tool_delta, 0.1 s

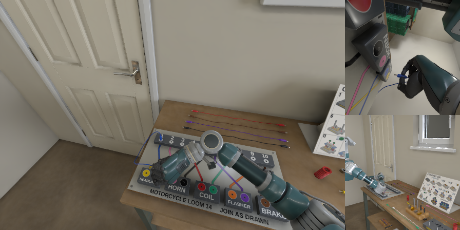R -69 498 243, -83 47 30, -35 -1 -94, 0, tips 17 35 106, 19 54 108, 6 45 63, -10 43 55, -22 42 51. Base. Camera 1433, 0 69 72, 100 0 0

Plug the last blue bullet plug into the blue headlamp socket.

R510498507497504506500t500506497i501494496m500500500r500500500l500500500 B500500500
